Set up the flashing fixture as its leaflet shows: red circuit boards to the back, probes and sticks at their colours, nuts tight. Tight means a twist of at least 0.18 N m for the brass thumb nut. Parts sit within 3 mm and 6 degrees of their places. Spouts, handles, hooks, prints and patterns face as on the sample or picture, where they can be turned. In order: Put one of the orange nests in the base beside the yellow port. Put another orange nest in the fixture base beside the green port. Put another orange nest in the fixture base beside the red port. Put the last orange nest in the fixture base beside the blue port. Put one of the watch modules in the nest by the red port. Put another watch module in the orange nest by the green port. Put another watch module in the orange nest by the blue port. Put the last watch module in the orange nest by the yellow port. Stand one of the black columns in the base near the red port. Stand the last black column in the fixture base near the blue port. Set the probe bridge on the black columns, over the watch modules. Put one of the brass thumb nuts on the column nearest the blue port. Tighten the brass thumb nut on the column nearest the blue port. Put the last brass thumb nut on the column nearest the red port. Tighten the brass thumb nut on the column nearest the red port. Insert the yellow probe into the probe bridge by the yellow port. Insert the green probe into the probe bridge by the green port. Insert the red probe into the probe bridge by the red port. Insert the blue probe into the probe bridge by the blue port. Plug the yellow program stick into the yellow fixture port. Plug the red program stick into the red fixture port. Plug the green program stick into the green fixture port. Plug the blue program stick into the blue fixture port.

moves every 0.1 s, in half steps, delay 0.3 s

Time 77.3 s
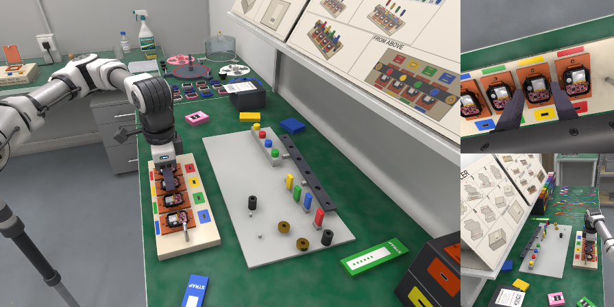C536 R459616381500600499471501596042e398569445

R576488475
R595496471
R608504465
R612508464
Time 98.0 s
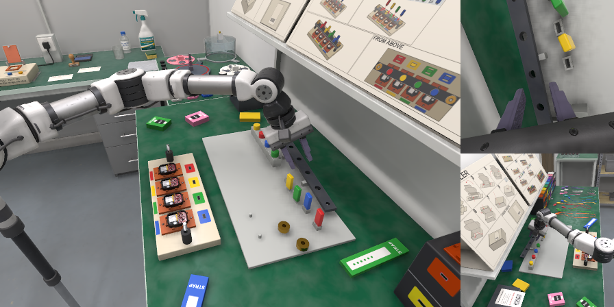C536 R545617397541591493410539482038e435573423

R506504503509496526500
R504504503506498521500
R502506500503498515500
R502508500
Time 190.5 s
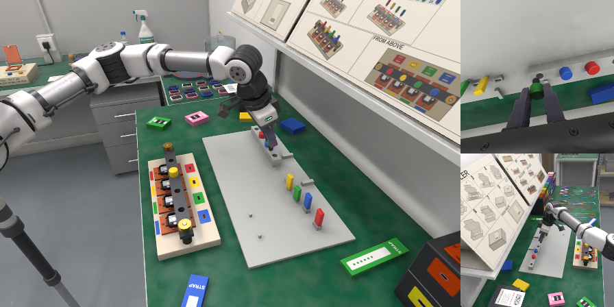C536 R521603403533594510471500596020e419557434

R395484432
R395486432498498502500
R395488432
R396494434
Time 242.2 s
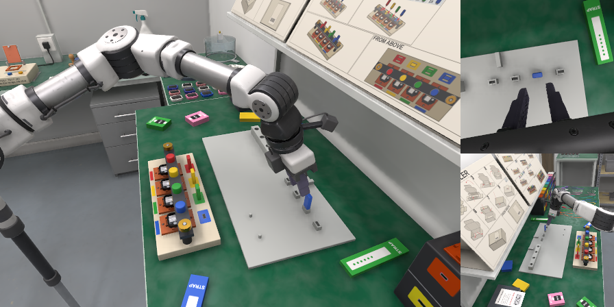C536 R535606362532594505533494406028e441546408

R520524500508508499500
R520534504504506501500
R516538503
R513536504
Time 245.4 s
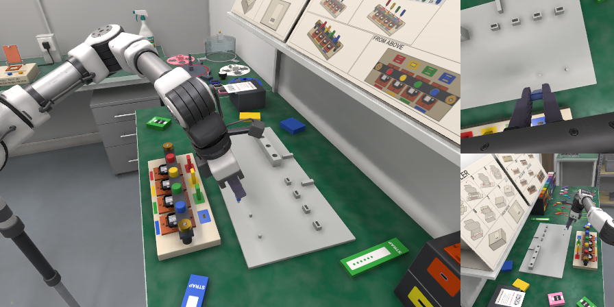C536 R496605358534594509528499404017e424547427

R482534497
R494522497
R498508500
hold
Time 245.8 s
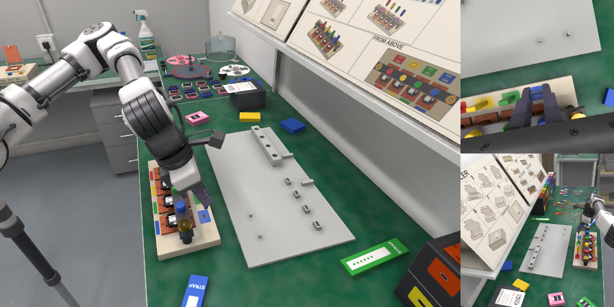C536 R484611357533594510529500404017e421549429

hold
hold
hold
R500506502500500502500
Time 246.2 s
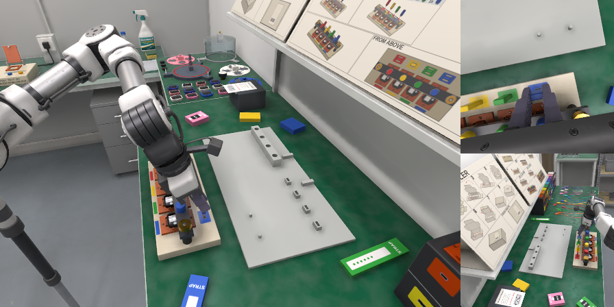C536 R483613357533594510529500404017e421549430

R502514502
R502514502
R500512500
R500512500
R500518500
R502528500
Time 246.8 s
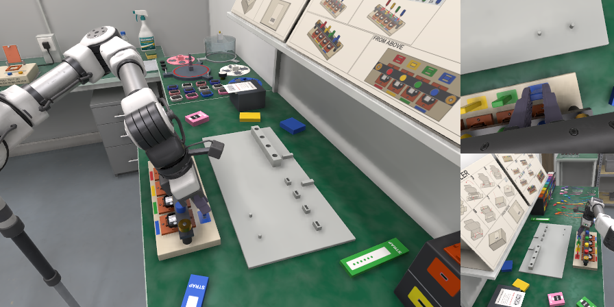C536 R483615357532594509529500404017e422550430

R502536500
R504536501
R504538503
hold
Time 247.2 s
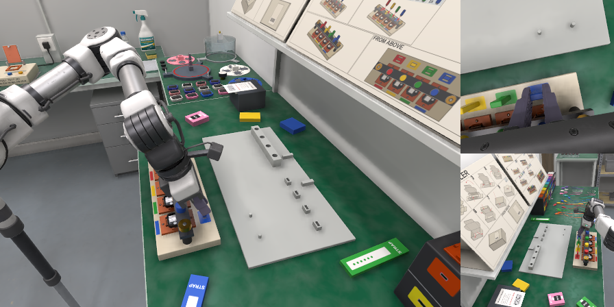C536 R483616357533594510529500404017e422551430

hold
R504528501499500504510
R504528501499500504506
hold
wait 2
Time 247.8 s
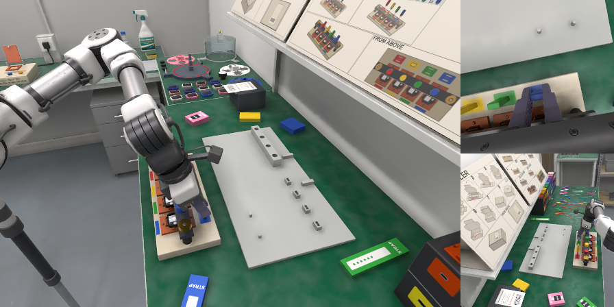C536 R483617357533594510529500404017e423551430

hold
R500492500
R500480500
R498468500
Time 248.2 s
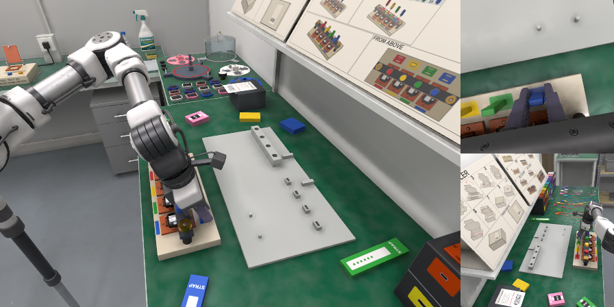C536 R484621357532594510529500404023e423553430

R492466499
R488464498
R487456496
R489446496500500502527
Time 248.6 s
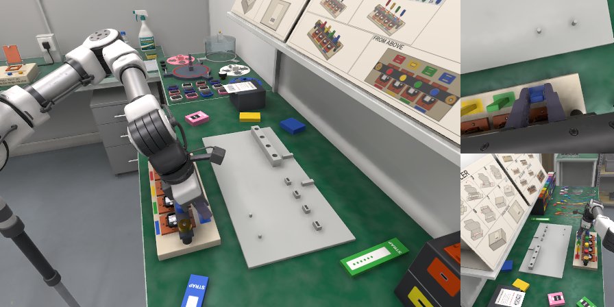C536 R483616357532594510529500404023e422550430

R496438499497500508500
R513434504495500517500
R533434510493500525500
R541444512491500527500
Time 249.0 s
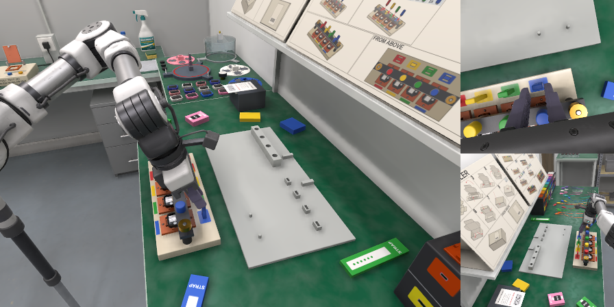C536 R481605356530595509529500404023e419545429

R535460510494500521500
R521478506497500514500
R508490501
hold
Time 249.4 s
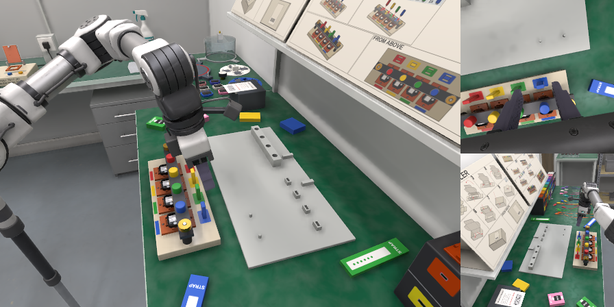C536 R487592358513599503529499404050e424543425

hold
hold
hold
hold
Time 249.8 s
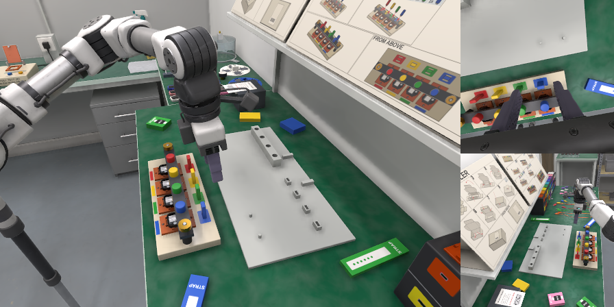C536 R489590359509600503529500404050e425543424

hold
hold
hold
hold
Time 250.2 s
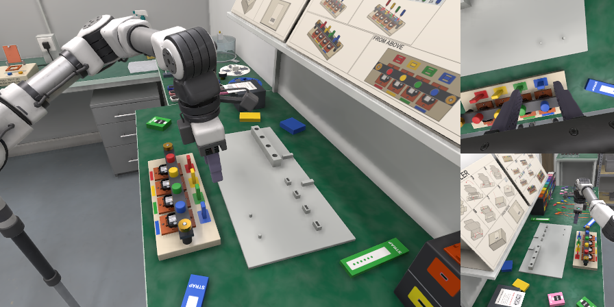C536 R489590359510599503529500404050e425543424

hold
hold
hold
hold
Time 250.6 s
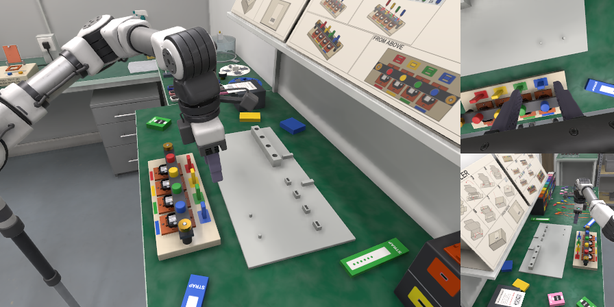C536 R489590359510599503529500404050e425543424

done
